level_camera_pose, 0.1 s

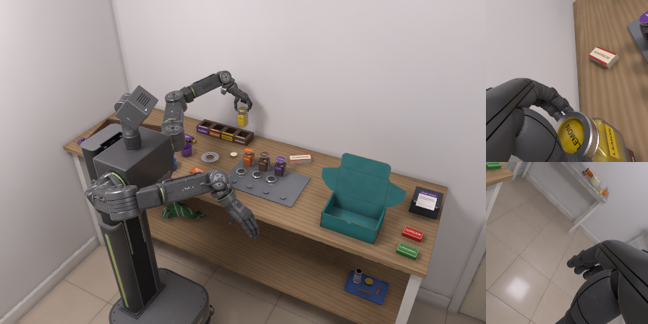R -19 1037 1046, 0 100 0, 87 0 -50, 81, tips 13 -10 103, 18 89 104, 3 90 105, -11 90 102, -24 88 86. L -26 1114 2008, 0 100 -1, -100 0 8, 47, tips 13 -8 105, 20 -68 105, 5 -68 105, -8 -36 47, -18 -35 43. Base. Camera 1348, -1 59 81, 100 2 0
R495759512500600500587500450081t500500500i500500500m500500500r500500500l500500500 L494779752500600499400500508047t500500500i500500500m500500500r500500500l500500500 B500500500

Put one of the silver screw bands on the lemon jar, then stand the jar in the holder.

R495759511 L483784765500600500400500507033t501484499i499508499m500508498l501501501
